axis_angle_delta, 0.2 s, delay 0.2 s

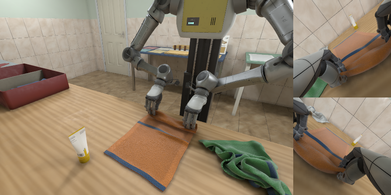R 433 -120 34, 14 -1 -99, 99 -9 14, 7, tips 16 38 134, 24 61 135, 6 62 135, -11 56 131. L 449 75 34, 14 -1 -99, -99 8 -14, 8, tips 17 -38 134, 25 -62 135, 6 -62 135, -12 -58 132. Base. Camera 1045 192 473, -77 -45 -45, -50 86 -1

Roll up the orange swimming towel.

right position: 0.4 0.0 0.8; rotation: 0.07 1.00 0.03 17.2; gripper: 0.6; thumb: 0.0 0.1 -0.1; index: 0.0 -0.1 -0.1; middle: 0.0 -0.1 0.0; ring: 0.0 0.0 0.0
left position: 0.2 0.0 0.8; rotation: 0.09 1.00 0.02 17.0; gripper: 0.8; thumb: 0.0 0.0 0.0; index: 0.0 0.1 0.0; middle: 0.0 0.1 0.0; ring: 0.0 0.0 0.0
